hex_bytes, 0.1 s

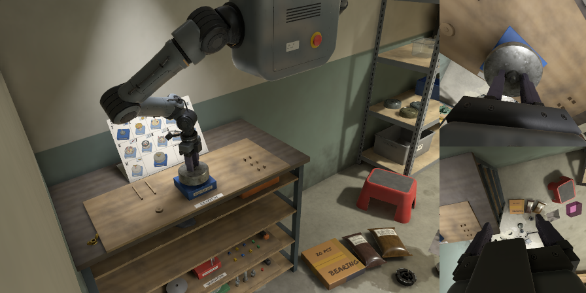R 339 519 1756, 0 100 0, 84 0 55, 94. L -165 775 1187, 0 100 0, 46 0 89, 35. Base. Camera 899, -3 50 86, 100 7 0

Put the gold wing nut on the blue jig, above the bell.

8008008008008008000008357987948017FF856A20800800800
